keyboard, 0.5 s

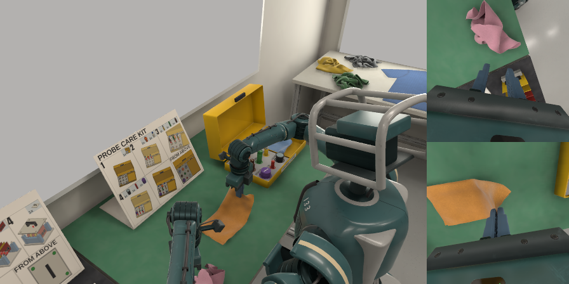R 98 858 940, 5 99 10, 57 -11 82, 2. L -63 782 557, -1 100 1, 23 1 -97, 33. Base. Camera 1753, 0 56 83, 100 0 0

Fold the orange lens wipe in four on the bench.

R> a27 r2 s34 i8 l5 x2
